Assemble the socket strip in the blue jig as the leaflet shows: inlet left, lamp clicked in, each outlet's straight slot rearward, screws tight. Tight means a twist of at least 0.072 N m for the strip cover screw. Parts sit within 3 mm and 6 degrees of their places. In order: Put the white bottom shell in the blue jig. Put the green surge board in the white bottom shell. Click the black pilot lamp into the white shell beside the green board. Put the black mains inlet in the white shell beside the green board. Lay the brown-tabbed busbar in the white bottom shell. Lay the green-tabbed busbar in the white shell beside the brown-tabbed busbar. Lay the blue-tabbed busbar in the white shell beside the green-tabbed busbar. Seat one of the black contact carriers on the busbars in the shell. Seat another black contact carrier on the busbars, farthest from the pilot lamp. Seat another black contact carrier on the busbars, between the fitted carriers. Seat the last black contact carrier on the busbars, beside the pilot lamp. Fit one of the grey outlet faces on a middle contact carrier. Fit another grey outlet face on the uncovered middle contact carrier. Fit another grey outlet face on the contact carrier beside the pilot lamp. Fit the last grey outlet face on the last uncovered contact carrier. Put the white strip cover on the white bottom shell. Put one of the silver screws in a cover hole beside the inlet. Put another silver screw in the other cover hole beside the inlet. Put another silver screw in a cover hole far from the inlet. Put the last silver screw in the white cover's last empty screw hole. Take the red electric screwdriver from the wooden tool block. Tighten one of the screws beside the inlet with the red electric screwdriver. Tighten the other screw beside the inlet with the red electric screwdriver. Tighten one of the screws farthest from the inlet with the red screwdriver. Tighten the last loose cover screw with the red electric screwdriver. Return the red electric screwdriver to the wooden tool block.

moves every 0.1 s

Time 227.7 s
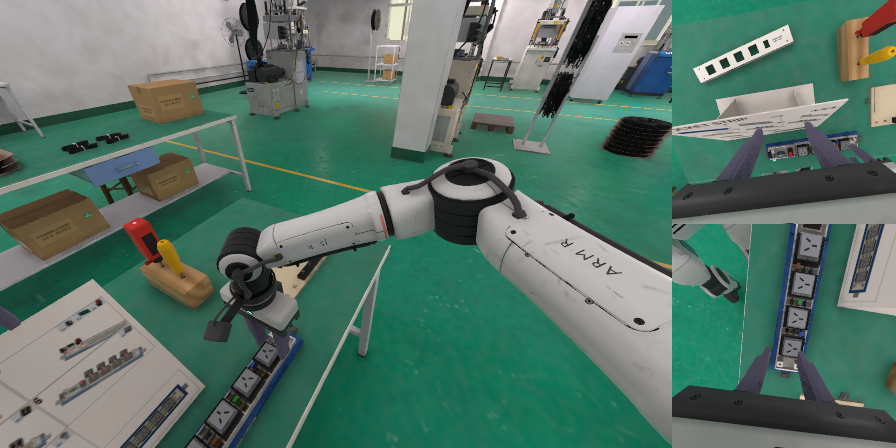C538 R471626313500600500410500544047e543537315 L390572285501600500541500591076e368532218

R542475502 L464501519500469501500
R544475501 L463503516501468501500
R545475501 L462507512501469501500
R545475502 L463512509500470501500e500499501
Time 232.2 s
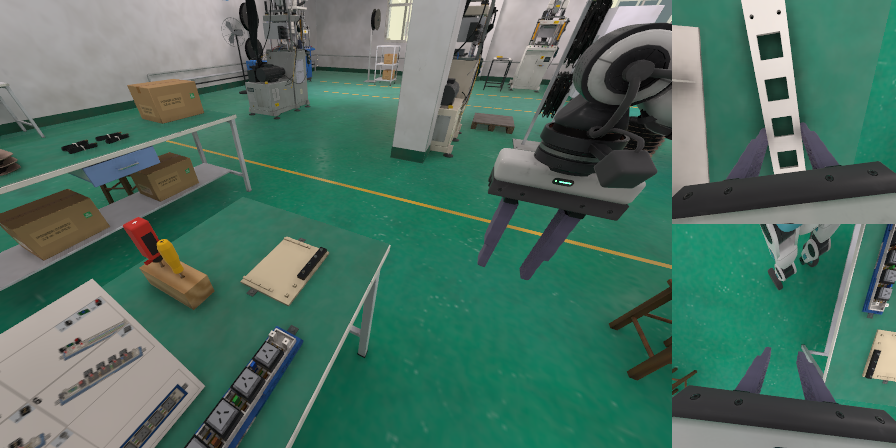C538 R567571318500600500410500544047e628525279 L328643280500600500403500524057e370550223

L500478500
L500467500
L501459500500503500500
L503457500500507500500
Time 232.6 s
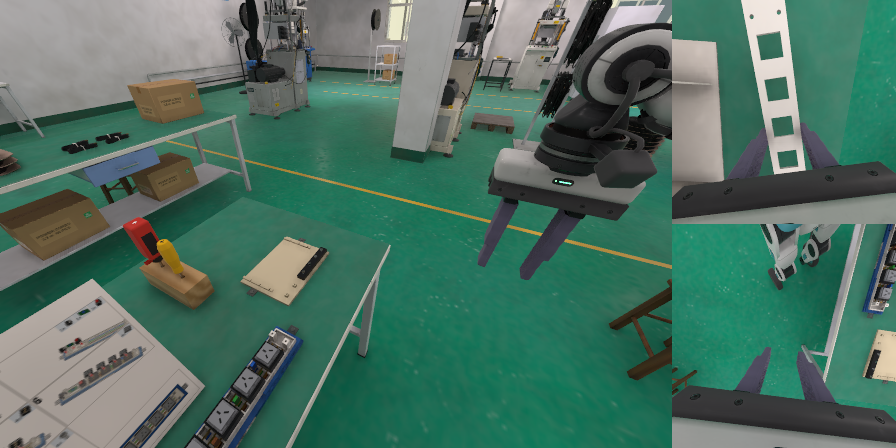C538 R567571318500600500410500544047e628525279 L328628281499600500404499527057e368546219

L505460500500511500500
L506464499499515499500
L507467500499517499500
L508468500500518500500
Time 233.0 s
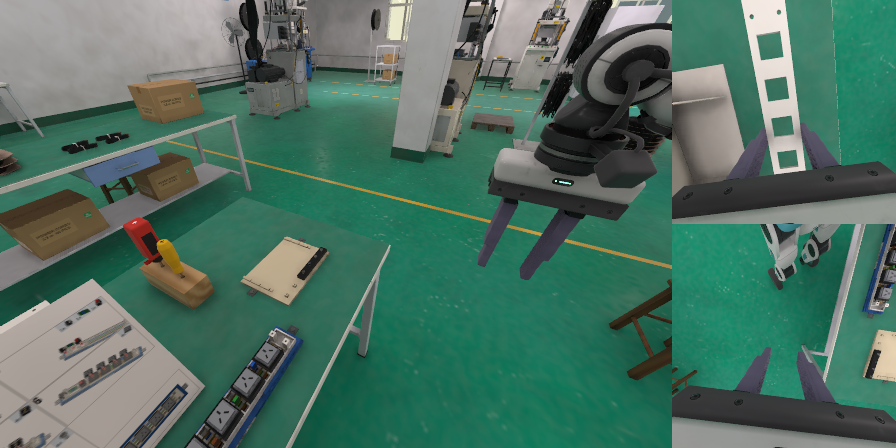C538 R567571318500600500410500544047e628525279 L331612280500600500413500549057e368541215

L508468500500518500500
L508468500500518500500
L508468501500518500500e500490498
L508467500500518500500
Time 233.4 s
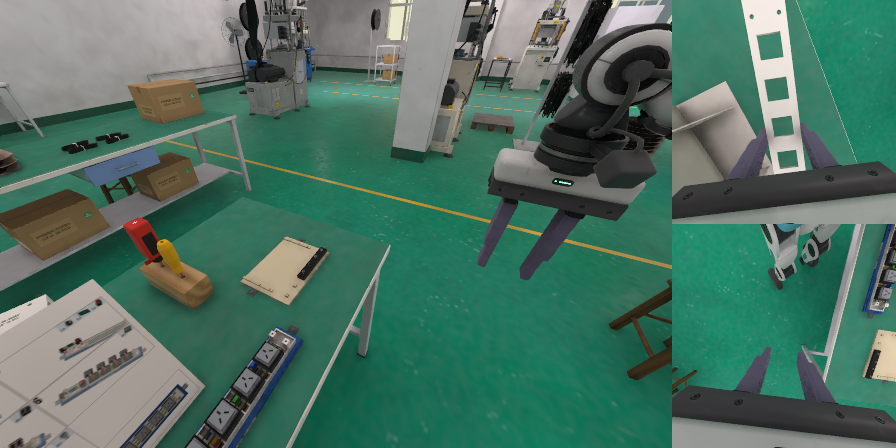C538 R567572318500600500410500544047e628525279 L334598281499600500430499571057e367538213

L510462500500518499500
L512458500499518499500
L514455501499518500500
L515455500500518500500
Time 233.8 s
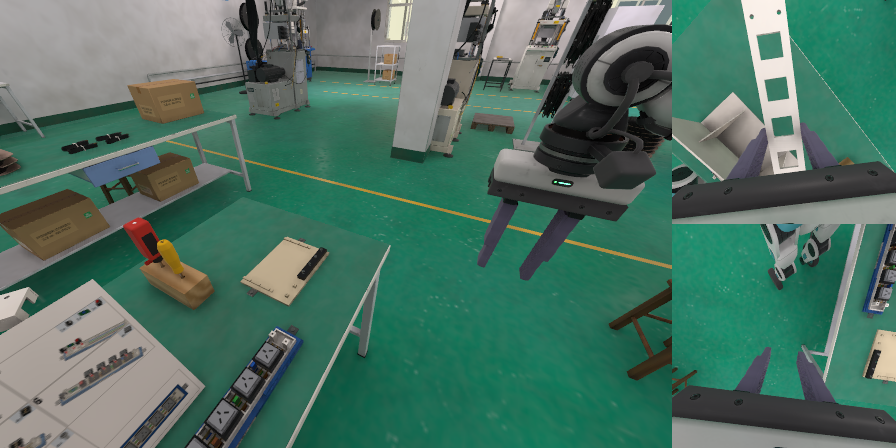C538 R567572318500600500410500544047e628525279 L340579281499600500452500588057e368534214

L516462500500518500500
L516472500500518500500
L517484500499519500500
L518494500499518499500
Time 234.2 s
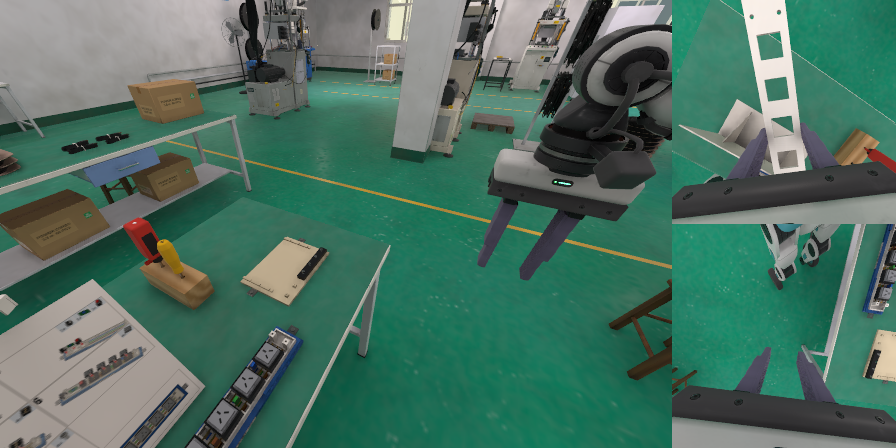C538 R567572318500600500410500544047e627525279 L347569281499600500479500598057e368532215

L519499501500518499500
L520500500500518500500
L521500499500518500500
L521500500500518499500
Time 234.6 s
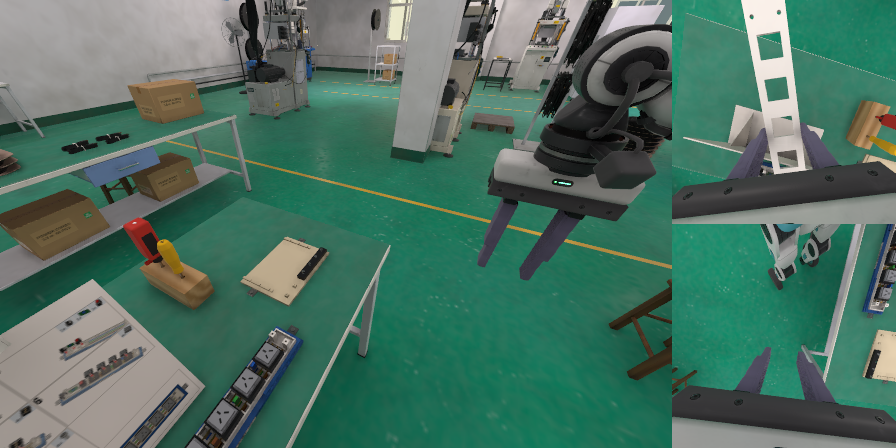C538 R567572318500600500410500544047e627525279 L356569281499600500507500600057e368532213

L522499500500518499500
L523499500500518500500e500497497
L523500500500519500500
L524499500500519499500
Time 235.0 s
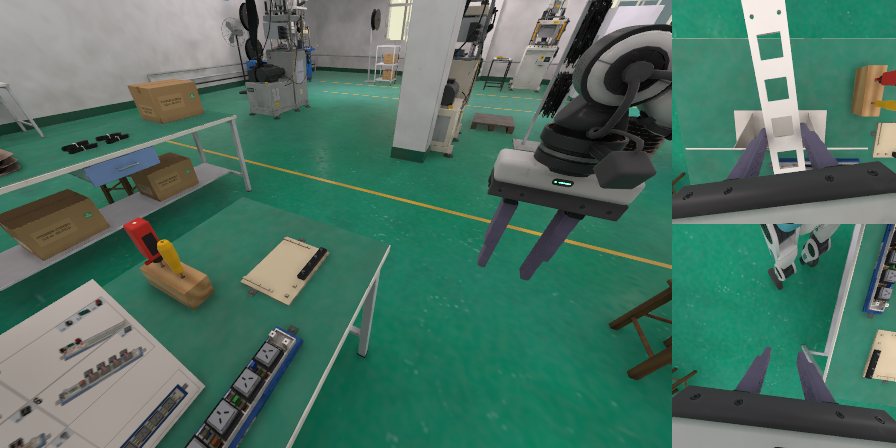C538 R567572318500600500410500544047e627525279 L366569281499600500535500594057e367532212

L525500500500518499500
L525500500500518500500
L526499500500518500500
L527499500499518499500
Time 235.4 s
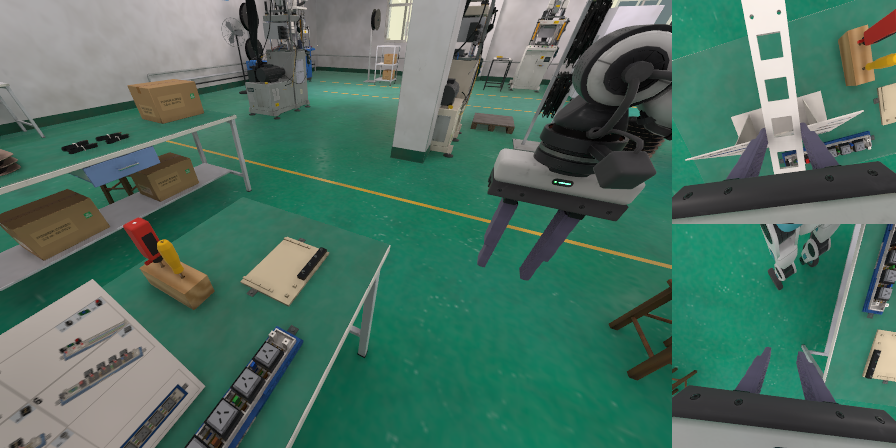C538 R567572318500600500410500544047e627525279 L377569281499600500560500580057e368532213

L527500500499518499500
L528500501500518499500
L529499500500518500500
L530499500500519500500
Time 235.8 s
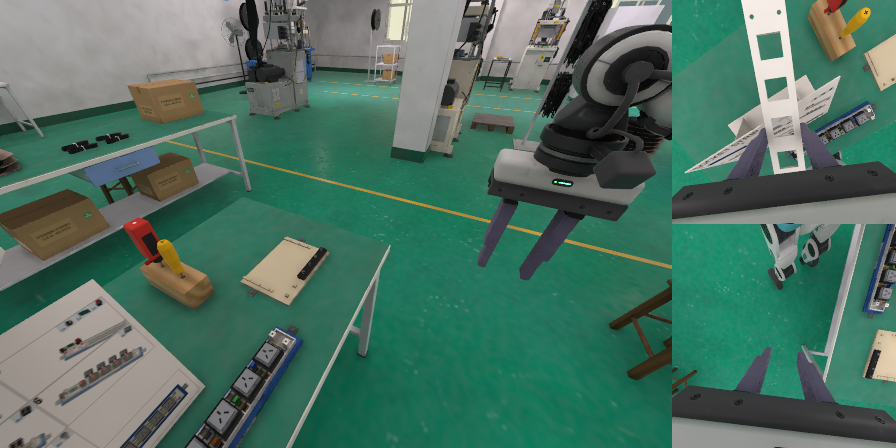C538 R567572318500600500410500544047e628525279 L390569281499600500580501560057e368532216

L530500500500519499500
L530500500500518499500e501495510
L531500500500518500500
L532501500500518500500
